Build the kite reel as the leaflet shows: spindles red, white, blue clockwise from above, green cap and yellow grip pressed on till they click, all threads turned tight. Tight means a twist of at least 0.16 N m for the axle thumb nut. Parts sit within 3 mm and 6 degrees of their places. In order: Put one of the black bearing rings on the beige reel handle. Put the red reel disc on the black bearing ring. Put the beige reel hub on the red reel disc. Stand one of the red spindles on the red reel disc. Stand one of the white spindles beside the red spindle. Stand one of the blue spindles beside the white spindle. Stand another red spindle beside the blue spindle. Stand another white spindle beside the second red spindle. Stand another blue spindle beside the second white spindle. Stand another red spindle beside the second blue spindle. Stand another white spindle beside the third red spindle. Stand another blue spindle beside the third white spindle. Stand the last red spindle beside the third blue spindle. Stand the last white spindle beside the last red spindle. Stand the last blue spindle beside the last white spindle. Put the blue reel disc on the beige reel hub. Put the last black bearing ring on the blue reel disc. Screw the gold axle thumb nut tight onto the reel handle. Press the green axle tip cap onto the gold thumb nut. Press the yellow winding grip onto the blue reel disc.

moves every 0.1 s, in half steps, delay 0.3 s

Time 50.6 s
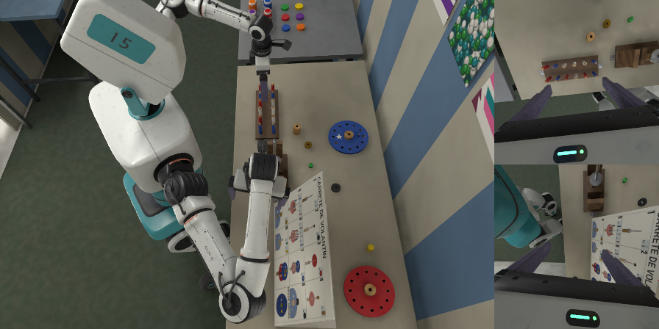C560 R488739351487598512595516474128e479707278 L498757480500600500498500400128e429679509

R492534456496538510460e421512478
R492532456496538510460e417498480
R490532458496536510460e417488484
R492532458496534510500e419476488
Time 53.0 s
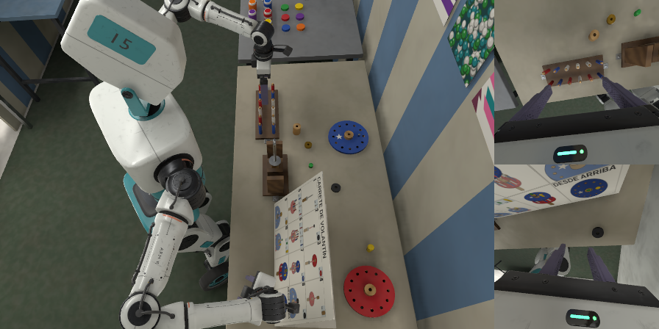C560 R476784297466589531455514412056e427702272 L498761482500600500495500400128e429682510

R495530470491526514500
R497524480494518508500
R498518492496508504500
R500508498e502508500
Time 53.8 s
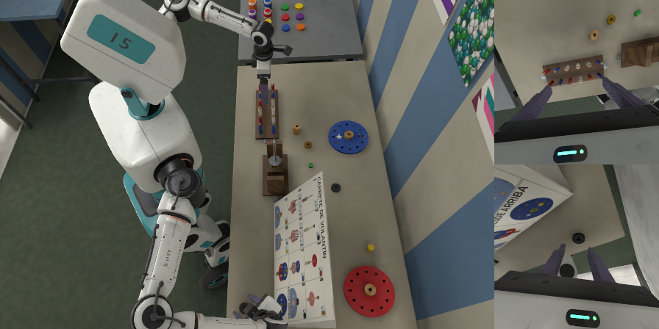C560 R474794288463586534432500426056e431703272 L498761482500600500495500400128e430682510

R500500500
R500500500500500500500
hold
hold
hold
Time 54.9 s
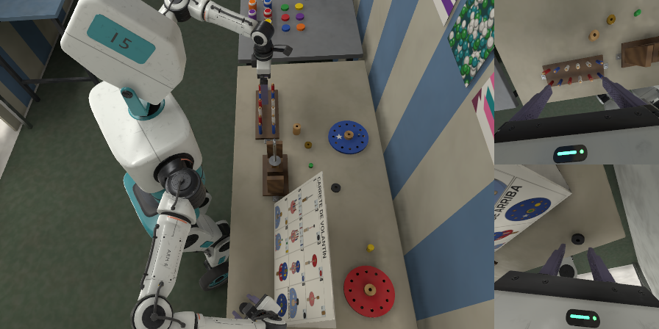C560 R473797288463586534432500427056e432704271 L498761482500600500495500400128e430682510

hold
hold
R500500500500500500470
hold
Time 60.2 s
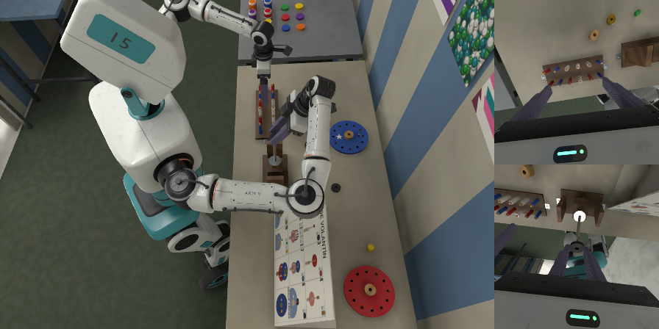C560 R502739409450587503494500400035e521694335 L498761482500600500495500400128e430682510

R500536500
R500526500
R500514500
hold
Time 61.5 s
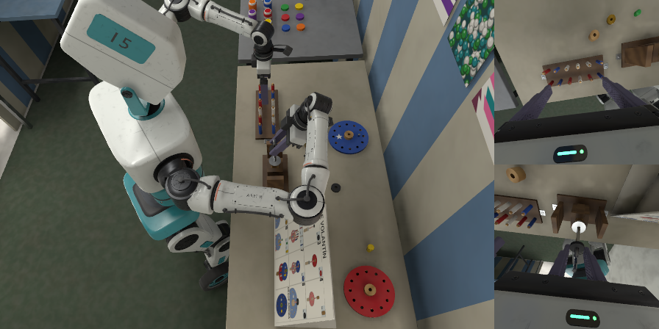C560 R503758409450587503495500400035e521703334 L498761482500600500495500400128e430682510

R500540500
R500522500
R502510500
hold
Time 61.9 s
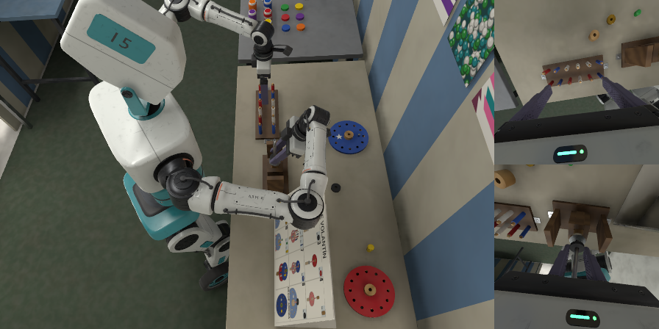C560 R502772409450587503494500400035e521708334 L498761482500600500495500400128e430682510

R500500500
hold
R500500500500498500513
hold
hold
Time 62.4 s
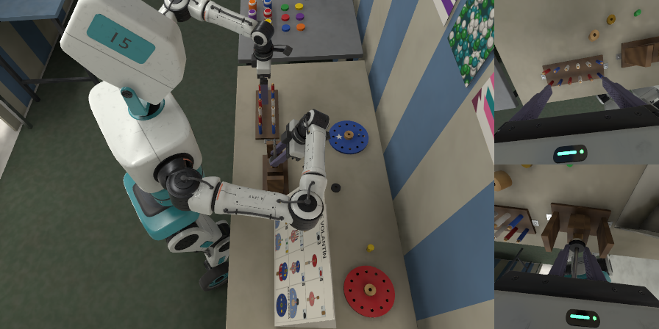C560 R503774409450587503494500400035e521709334 L498761482500600500495500400128e430682510

hold
hold
hold
hold
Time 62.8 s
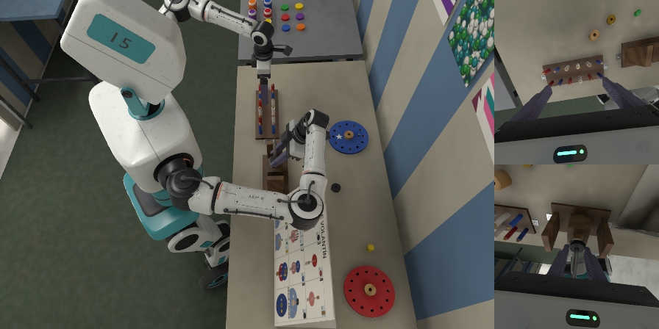C560 R503774409450587503495500400048e521709334 L498761482500600500495500400128e430682510

hold
R500486500
R500468500
R500442500
R500422500
R500404500
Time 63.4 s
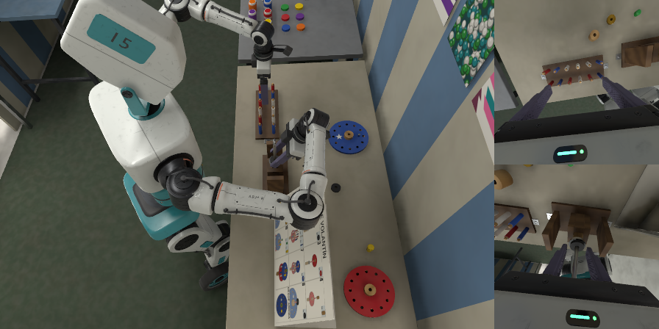C560 R503770409450587503495500400048e521708334 L498761482500600500495500400128e430682510

R502398496
R509400486500500498500e498452494
R521410469498500494500
R536424448498500492500
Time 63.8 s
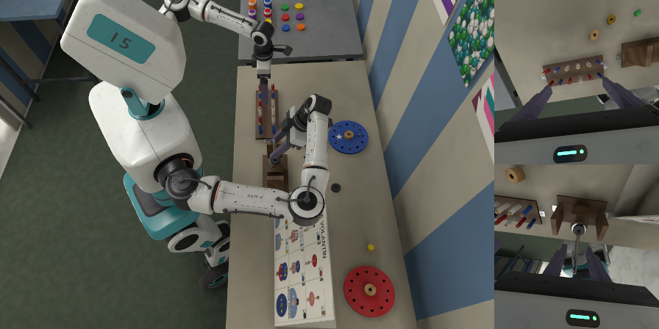C560 R503751409451587503495501400048e521700334 L498761482500600500495500400128e430682510

R547438432500500492500
R553452422500500492500
R556462417500500492500e477470445
R558472415498500490500e474462445
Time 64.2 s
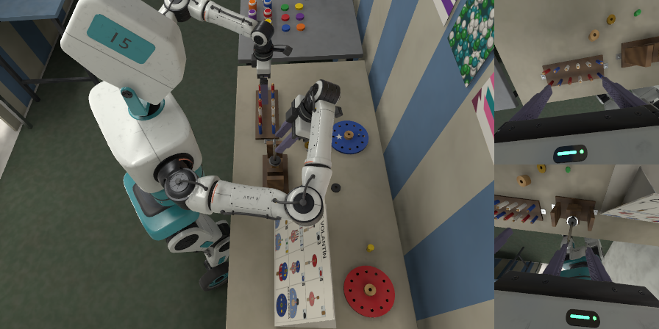C560 R510733399456590503495500400048e519692327 L498761482500600500495500400128e430682510

R558478413498500490500e472470447
R560486411498498492500e474482453
R560490409498498492506e474480459
R560496411498500490500e470482457
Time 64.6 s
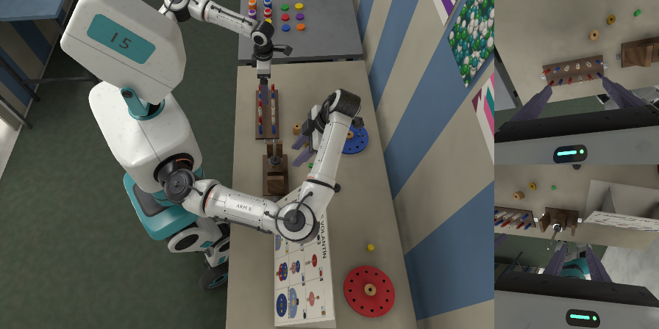C560 R522726380462592503494500400048e514686315 L498761482500600500495500400128e430682510

R560502411499500488500e472480463
R562508411500500490500e474486467
R562512411498500490500e481496475
R562518411498500490500e485506479
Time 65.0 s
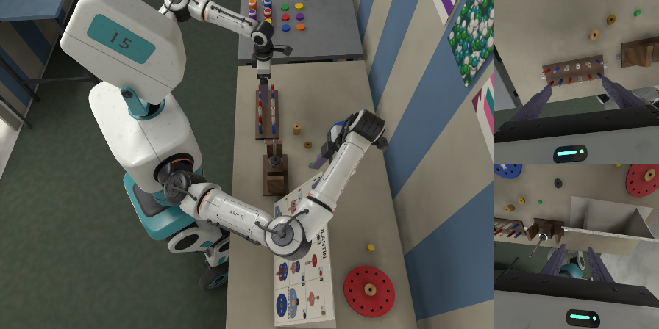C560 R535725360468595502495501400054e507682306 L498761482500600500495500400128e430682510

R560524411497500488500e489510480
R560532413497500488500e491516482
R558538415498500490500
R556546419498500490500
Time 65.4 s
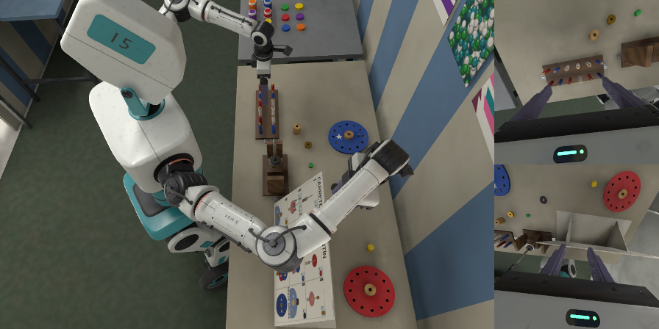C560 R548729340475597502494501400054e504683301 L498761482500600500495500400128e429682510

R557554423497500488500
R553562426497498488500
R551568430497498488500
R547576438497500488500
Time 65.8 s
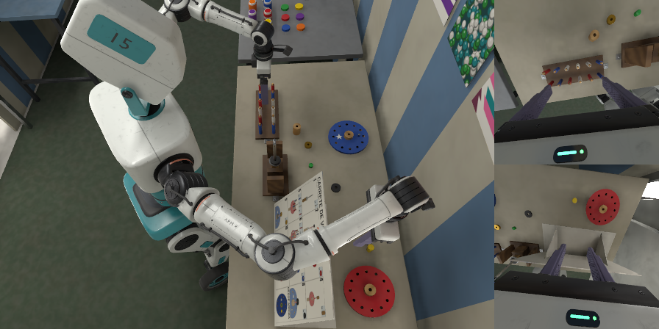C560 R560738322481598502494501400054e503687298 L498761482500600500495500400128e429682510

R542584444498500490500
R538592452500500490500
R532596461499500488500
R527600469497500488500
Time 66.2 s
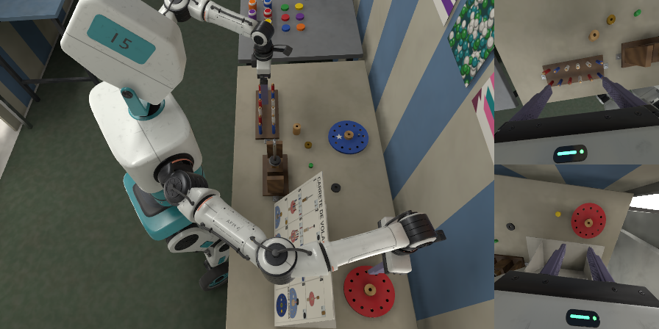C560 R570755308488599501495500400054e503691298 L498761482500600500495500400128e429682510

R521602477499500488500e502520500
R515600485499500488500
R512590491500500490500
R506566498500500494500
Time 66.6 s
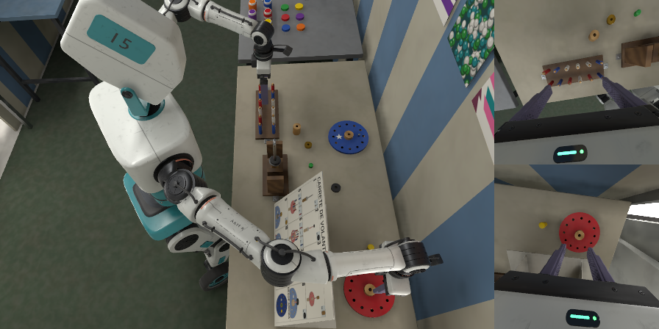C560 R575776300495600500495500400054e504697298 L498761482500600500495500400128e429682510

R504540502500500496500
R502518502
hold
hold
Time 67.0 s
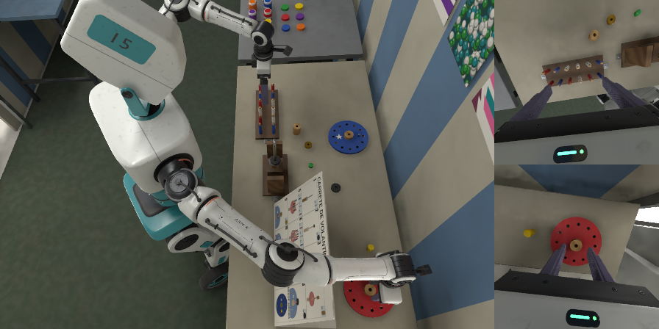C560 R577791299499600500495500400054e505701299 L498761482500600500495500400128e430682510

R500500500
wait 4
Re502488502
Re502480506
R500500502e506478508 Le500500500
Re509474514
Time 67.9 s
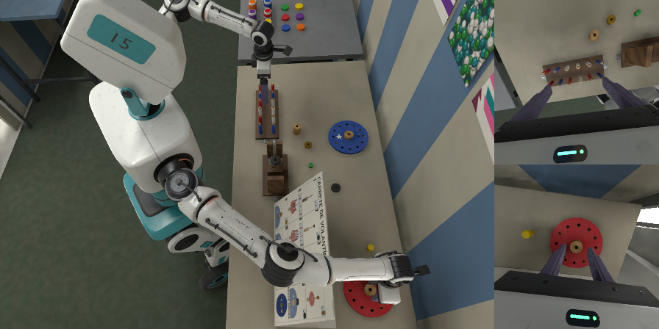C560 R577792299500600500495500400054e505701299 L498761482500600500495500400128e430682510

hold
hold
hold
R498512498
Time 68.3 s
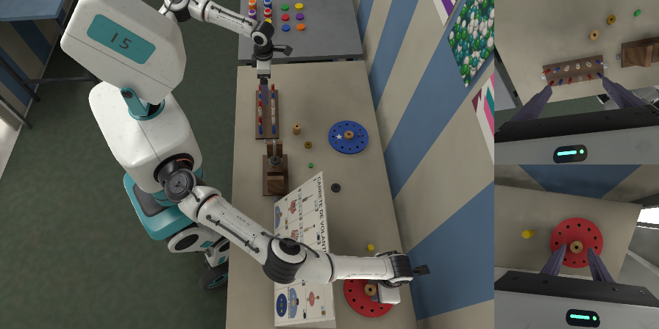C560 R577792300500600500495500400054e507697301 L498761482500600500495500400128e430682510

R496524498
R498536500
R500542500
R500532500e502522502 Le502500500
